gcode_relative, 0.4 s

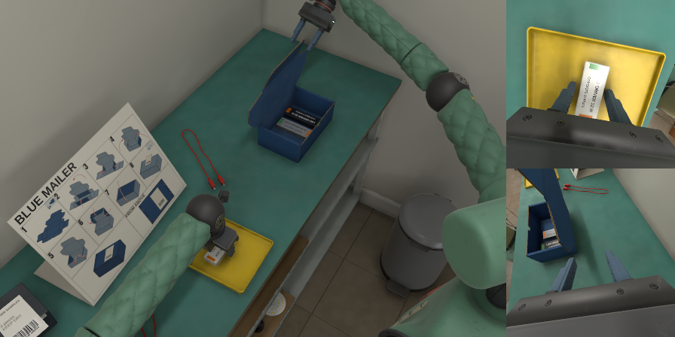R 990 -415 169, -11 73 -68, 97 23 9, 54. L 606 192 19, 7 -20 -98, -94 -33 0, 54. Base. Camera 36 543 1127, 50 -40 -77, -62 -79 1

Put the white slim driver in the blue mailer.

T2 G91 G1 X-0.5 Y0.0 Z0.1 A0.0 B0.0 C0.0 S29.1
